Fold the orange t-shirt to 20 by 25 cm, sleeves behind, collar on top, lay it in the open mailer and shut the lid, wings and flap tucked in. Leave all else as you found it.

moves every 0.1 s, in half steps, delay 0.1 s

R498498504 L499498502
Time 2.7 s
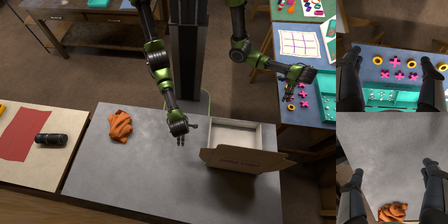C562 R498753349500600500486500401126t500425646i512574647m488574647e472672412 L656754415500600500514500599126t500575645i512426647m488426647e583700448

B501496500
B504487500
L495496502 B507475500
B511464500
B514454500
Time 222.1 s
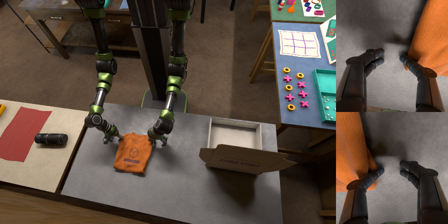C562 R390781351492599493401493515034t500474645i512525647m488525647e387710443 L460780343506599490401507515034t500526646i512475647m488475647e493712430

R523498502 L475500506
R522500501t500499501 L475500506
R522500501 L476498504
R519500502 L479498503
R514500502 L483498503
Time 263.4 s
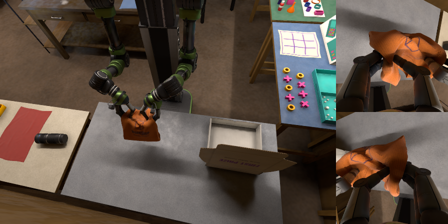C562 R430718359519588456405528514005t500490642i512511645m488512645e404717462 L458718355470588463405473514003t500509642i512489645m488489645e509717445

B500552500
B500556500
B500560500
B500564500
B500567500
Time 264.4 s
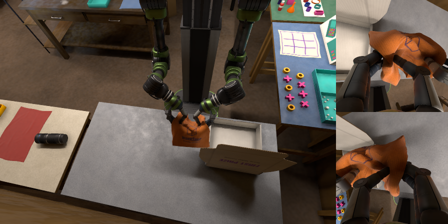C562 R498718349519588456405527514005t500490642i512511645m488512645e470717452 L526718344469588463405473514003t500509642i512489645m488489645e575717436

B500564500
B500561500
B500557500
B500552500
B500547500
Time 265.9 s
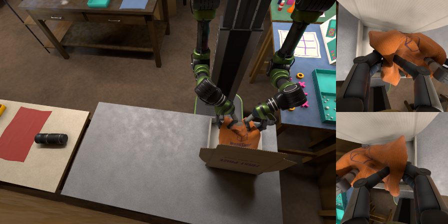C562 R553718341519588456405528514005t500490642i512511645m488512645e529717443 L581718336470588463405473514003t500509642i512489645m488489645e634717427

hold
hold
hold
hold
hold
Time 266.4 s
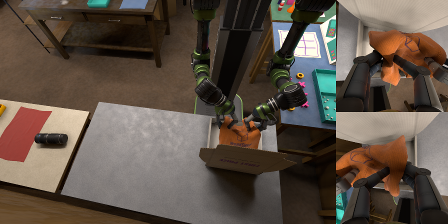C562 R553718341519588456405527514005t500490642i512511645m488512645e529717443 L581718336469588463405473514003t500509642i512489645m488489645e634717427

hold
R501500503
R502504501 L502504501
R504512502497502501500 L503510499
R504520500497504501500 L505522498497502501500
R507530499496504500500 L506530496495502502500
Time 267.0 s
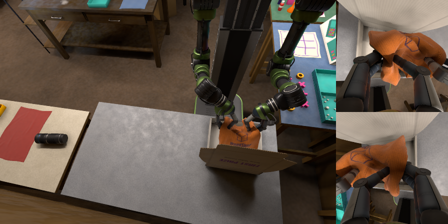C562 R553719341519588456405527515005t500490642i512511645m488512645e529717443 L581719336470588463405473514003t500509642i512489645m488489645e635717427

R508538497496506500500 L509538495495504502500
R510544498493506501500 L510544493493504501500
R511548496493508501500 L510548492493504501500
R512550497493508501500 L510550492493504501500
R510550498493506501500 L510550492
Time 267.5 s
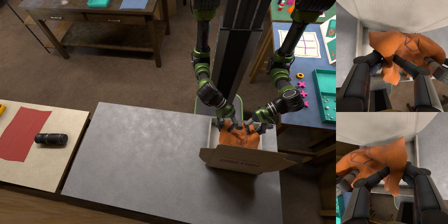C562 R555727340516586452405527517005t500490642i512511645m488512645e530718449 L583727334468586461405473517003t500509642i512489645m488489645e636717431

R509550500495506502500 L509552495495504502500
R508550501496506500500 L508552497
R507552503 L506552501496502500500
R505552504496504500500 L506552501
R505552504 L505552502497502501500
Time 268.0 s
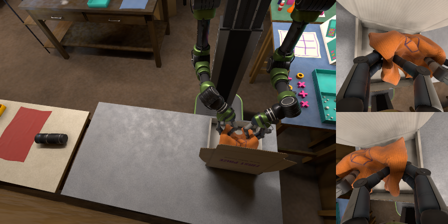C562 R556738339513585449406527521005t500490642i512511645m488512645e530718454 L584738333466585459406472520003t500509642i512489645m488489645e637718434

R505552504496504500500 L505552502497502501500
R506552505 L505552502497502501500
R506548505497504501500 L504548502496502500500
R505542504 L504542502
R503534503 L504532502
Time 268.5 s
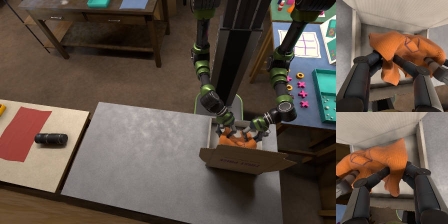C562 R558749339512584447406527522005t500490642i512511645m488512645e530718458 L585749333465584458407472522003t500508642i512489645m488489645e638718437

R500524504498502499500 L504524502
R501514503
L501506503
hold
hold
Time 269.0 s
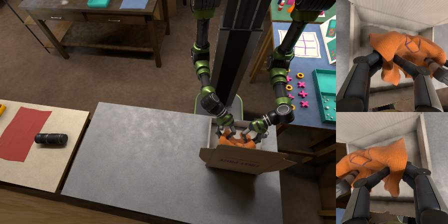C562 R558754339511583446407528523005t500490642i512511645m488512645e530718460 L586754333465583457407473523003t500508642i512489645m488489645e638718437

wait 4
R499504502 L499502502
R499508502 L498508499
R498516499503498499500 L498516499502500501500
R496522498 L496524498504500500500
R495530496504496500500 L496530498
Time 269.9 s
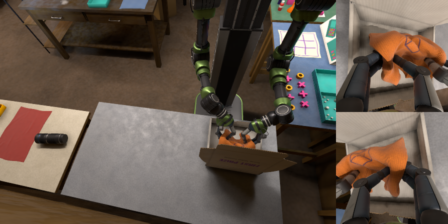C562 R558755339512583446407528523005t500490642i512511645m488512645e530718460 L585755333465583457407472523003t500508642i512489645m488489645e638718437

R495534498505496498500 L496534500505500498500
R496536505507496499500 L499534506508500497500
R501534513512496499500 L501534513511502496500
R504532520513496499500 L502532521511504496500
R505532522513496499500 L503532523511504496500
